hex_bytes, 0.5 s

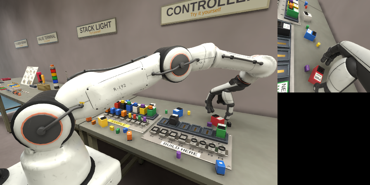R 416 327 679, 0 100 0, -34 0 94, 76, tips 21 18 176, 34 115 178, 9 115 177, -14 57 93, -30 56 84. Base. Camera 1150, -1 28 96, 100 4 0

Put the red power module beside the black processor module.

7F98019878008027DF92780284780180079C8017FF7B0800800800800800800800800800800
